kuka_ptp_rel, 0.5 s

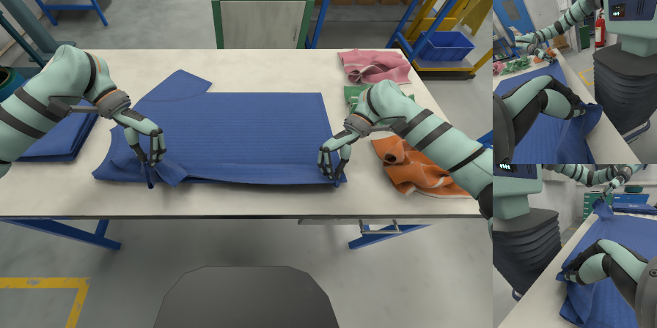R joints 51 54 -41 85 162 -121 3, 397 -212 853, -70 0 -71, 0 100 0, 0, tips 13 29 105, 18 42 106, 3 42 105. L joints 52 61 -33 99 160 -117 8, 394 207 923, -56 0 -83, -1 100 0, 0, tips 13 -31 105, 18 -43 106, 6 -43 105. Torso joints 198. Base. Head 0 49. Camera 164 0 1301, 51 0 -86, 0 -100 0

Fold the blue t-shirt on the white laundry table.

R: PTP_REL {A1 -7.00, A2 3.35, A3 2.90, A4 10.50, A5 -3.02, A6 4.81, A7 0.53}
L: PTP_REL {A1 -12.09, A2 4.77, A3 6.10, A4 15.24, A5 -4.76, A6 7.86, A7 0.10}
